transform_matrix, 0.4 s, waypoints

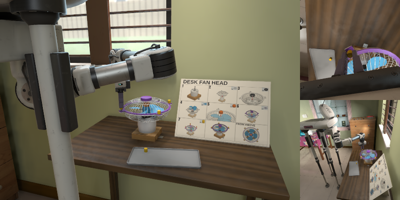R 645 -62 945, 0 0 -100, 89 45 0, 14. Base. Camera -284 -505 1234, 92 30 -26, 30 -95 -2
matrix: -0.452 0.892 -0.001 0.645 0.892 0.452 0.001 -0.062 0.001 -0.001 -1.000 0.945; gripper: 0.014
base: 0.000 0.000 0.000

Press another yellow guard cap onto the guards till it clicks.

matrix: -0.452 0.892 -0.001 0.645 0.892 0.452 0.000 -0.062 0.000 -0.001 -1.000 0.925; gripper: 0.000
